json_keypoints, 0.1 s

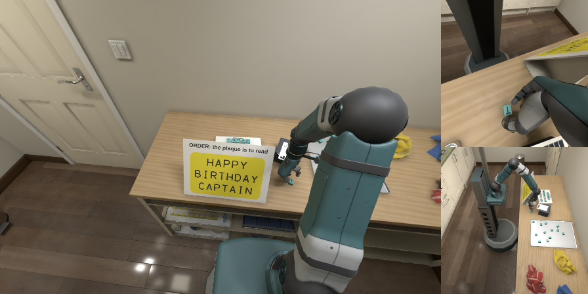R 449 -94 48, 8 -53 -84, -41 75 -52, 20, tips 15 23 124, 15 72 125, 6 43 74. Base. Camera 16 182 747, 63 7 -77, 12 -99 0
{"arm": {"points": [438.8, -29.5, 149.1, 456.7, -108.6, 58.5, 440.6, -78.7, 37.9], "thumb": [14.5, 22.6, 123.9], "index": [15.2, 71.7, 125.1], "middle": [5.8, 43.0, 74.3]}, "base": [0.0, 0.0, 0.000]}

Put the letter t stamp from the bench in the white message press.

{"arm": {"points": [454.4, -22.8, 144.6, 448.4, -110.4, 60.4, 448.6, -78.6, 36.6], "thumb": [14.8, 23.3, 123.9], "index": [15.0, 71.6, 125.1], "middle": [5.7, 43.2, 74.1]}}
